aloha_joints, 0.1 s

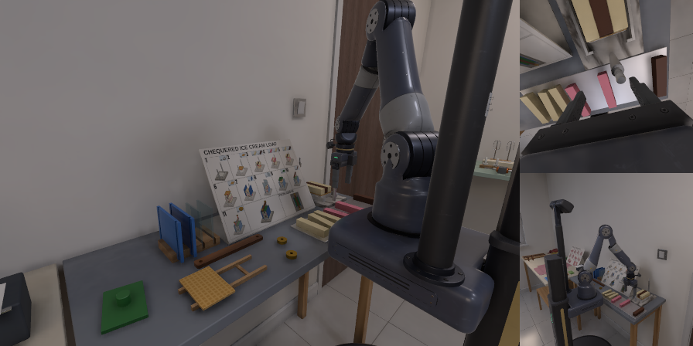R joints 30 31 109 0 40 -36, 367 -174 109, 0 1 -100, 10 -100 -1, 83. Torso joints 526. Base. Camera -186 622 385, 78 -57 -25, -59 -81 0
[0.518, 0.540, 1.904, 0.007, 0.702, -0.621, 0.76, 0.526, 0.000, 0.000, 0.000]

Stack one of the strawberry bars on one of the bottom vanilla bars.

[0.556, 0.560, 2.004, 0.005, 0.586, -0.658, 0.76, 0.526, 0.000, 0.000, 0.000]
